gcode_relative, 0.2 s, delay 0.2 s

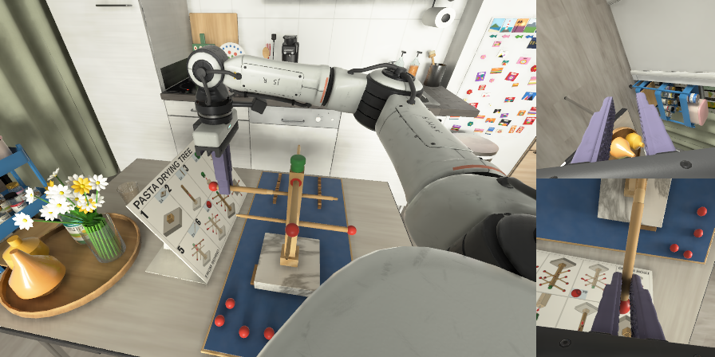R 487 -342 281, 0 -1 -100, -51 86 0, 12. L 418 388 473, 68 19 -71, 68 20 71, 30. Base. Head -50 36. Camera 126 -67 624, 52 -62 -59, -77 -64 0

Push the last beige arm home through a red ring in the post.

T1 G91 G1 X-12.6 Y-6.9 Z0.0 A-0.3 B0.0 C-0.5 S0.0
